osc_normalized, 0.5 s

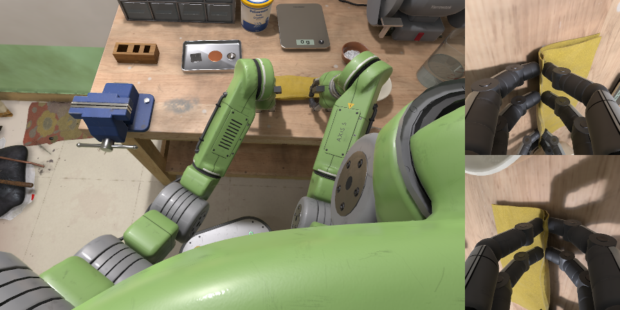R 426 -400 25, 44 -14 -89, -85 26 -46, 0, tips 18 -4 146, 18 10 146, -18 9 147, -18 -6 147. L 469 -250 27, 36 -38 -85, 84 -26 47, 0, tips 18 6 148, 18 -10 147, -18 -9 148, -18 6 149. Camera 87 -20 623, 36 -12 -92, -31 -95 0

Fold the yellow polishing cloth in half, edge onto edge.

[-0.017, 0.010, -0.014, 0.000, 0.000, 0.000, 1.00, 0.000, 0.000, 0.000, 0.000, 0.000, 0.000, 0.000, 0.000, 0.000, 0.000, 0.000, 0.000, -0.012, 0.005, -0.019, 0.000, 0.000, 0.000, 0.99, 0.000, 0.000, 0.000, 0.000, 0.000, 0.000, 0.000, 0.000, 0.000, 0.000, 0.000, 0.000]
